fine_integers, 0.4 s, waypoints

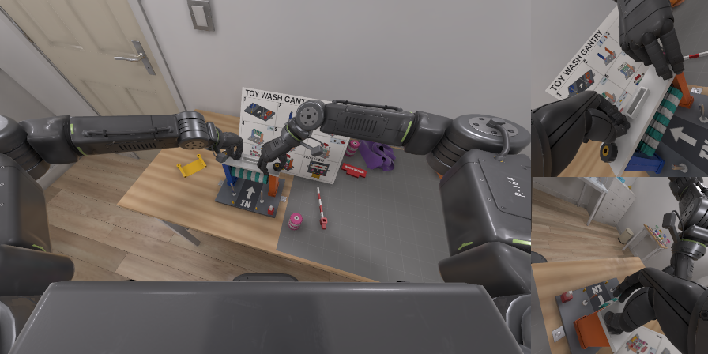R 446 -21 174, 0 0 -100, -24 97 0, 26, tips 15 20 104, 19 59 105, 5 58 106, -9 36 47, -18 35 43. L 502 100 168, 1 0 -100, -78 62 -1, 0, tips 12 -38 103, 20 -40 104, 5 -42 105, -8 -36 47, -18 -35 43. Base. Head 0 56. Camera 119 -1 624, 55 0 -83, 1 -100 0
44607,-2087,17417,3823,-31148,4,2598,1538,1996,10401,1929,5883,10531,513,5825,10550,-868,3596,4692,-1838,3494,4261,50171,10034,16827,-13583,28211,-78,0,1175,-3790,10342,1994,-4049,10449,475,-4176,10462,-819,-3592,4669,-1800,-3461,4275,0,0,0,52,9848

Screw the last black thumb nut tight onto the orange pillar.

44991,-812,17297,3844,-31141,-8,2226,961,2325,10342,1928,5839,10519,511,5843,10556,-898,3536,4667,-1804,3494,4253,50116,10231,15192,-13621,28274,86,0,1365,-4797,9967,1857,-3777,10329,455,-3720,10251,-827,-3609,4637,-1758,-3425,4309,-1,6,4,57,9848
